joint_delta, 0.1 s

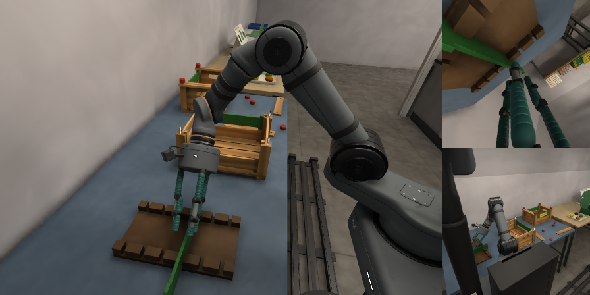R joints 37 -28 38 107 34 69 20, 541 55 884, -2 70 -71, -100 -5 -3, 40. Torso joints 682. Base. Camera 396 386 1361, 17 -81 -56, -97 -22 3

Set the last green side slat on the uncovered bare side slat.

R497500506501506493498500 B500500500
